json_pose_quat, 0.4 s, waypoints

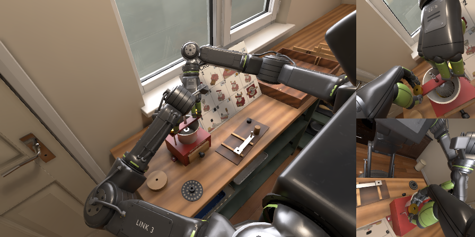R 493 -59 181, 0 0 -100, -70 71 0, 23, tips 15 26 125, 24 64 125, 7 64 125, -10 40 66, -21 39 60. L 494 65 181, 1 0 -100, -100 0 -1, 22, tips 14 -27 125, 24 -64 126, 6 -64 126, -10 -40 66, -21 -39 59. Base. Camera 63 296 682, 62 -38 -69, -62 -77 -13
{"right": {"position": [0.493, -0.059, 0.181], "rotation": [0.001, -0.381, 0.924, 0.002], "gripper": 0.023, "thumb": [0.015, 0.026, 0.125], "index": [0.024, 0.064, 0.125], "middle": [0.007, 0.064, 0.125], "ring": [-0.010, 0.040, 0.066], "little": [-0.021, 0.039, 0.060]}, "left": {"position": [0.494, 0.065, 0.181], "rotation": [0.003, -0.706, 0.708, -0.004], "gripper": 0.022, "thumb": [0.014, -0.027, 0.125], "index": [0.024, -0.064, 0.126], "middle": [0.006, -0.064, 0.126], "ring": [-0.010, -0.040, 0.066], "little": [-0.021, -0.039, 0.059]}, "base": [0.000, 0.000, 0.000]}

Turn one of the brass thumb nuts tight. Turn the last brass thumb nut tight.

{"right": {"position": [0.494, -0.059, 0.179], "rotation": [0.000, -0.307, 0.952, 0.002], "gripper": 0.007, "thumb": [0.016, 0.038, 0.121], "index": [0.022, 0.062, 0.124], "middle": [0.006, 0.062, 0.123], "ring": [-0.010, 0.040, 0.063], "little": [-0.020, 0.039, 0.056]}, "left": {"position": [0.494, 0.065, 0.180], "rotation": [0.002, -0.648, 0.762, -0.002], "gripper": 0.006, "thumb": [0.016, -0.040, 0.121], "index": [0.022, -0.060, 0.123], "middle": [0.006, -0.061, 0.123], "ring": [-0.010, -0.040, 0.061], "little": [-0.020, -0.040, 0.055]}}
